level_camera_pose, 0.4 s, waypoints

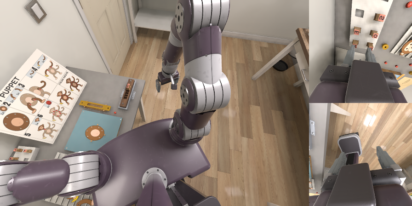R 70 635 397, 0 100 0, 92 0 40, 94. L -706 683 -115, 0 100 0, 100 0 -9, 36. Base. Camera 760, 0 91 42, 100 0 0
R517659349500600500592500540094 L324671221500600500600500491036 B500500500

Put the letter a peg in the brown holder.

R518659349500600500592500540094 L321669221483598487598516492036
